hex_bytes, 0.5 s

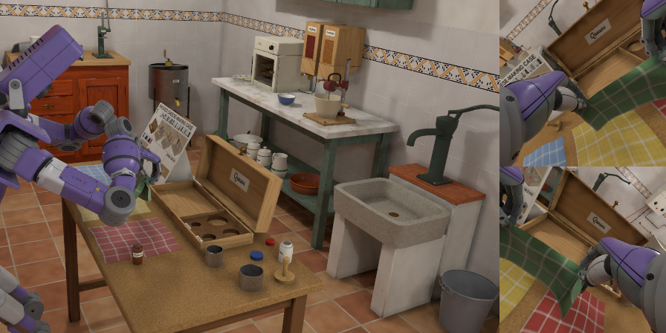R -306 704 1657, -1 100 -1, 87 1 50, 0, tips 18 49 120, 21 62 126, 4 57 124, -12 55 121. L -395 703 1813, 0 100 0, -87 0 -49, 0, tips 16 -57 121, 21 -70 125, 4 -65 125, -13 -63 122. Base. Camera 877, 3 35 93, 100 -8 0

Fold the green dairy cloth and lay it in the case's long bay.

81BA737877E07F6801FFF8008008008008008008008008008008008007D75877978048087F2FFF800800800800800800800800800800800800800800800
